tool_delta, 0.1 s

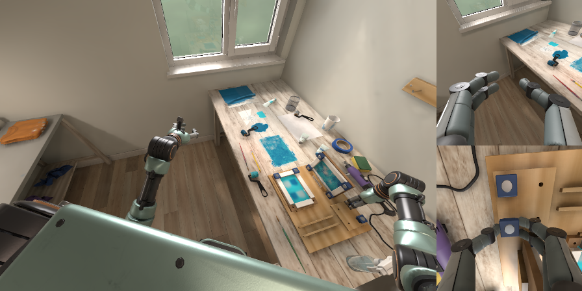R 652 724 210, 0 100 1, -97 0 -26, 26, tips 0 -21 145, 12 22 146, -12 22 146. L -142 492 482, 16 49 86, 95 17 -27, 34, tips 0 26 145, 12 -25 146, -12 -25 146. Base. Head 14 52. Camera 786, 0 79 61, 100 0 0

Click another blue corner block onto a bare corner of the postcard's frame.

R502510480500500500485t500523490i500480493m500481493 L500500500500500500501t500500500i500499500m500500500 B500500500
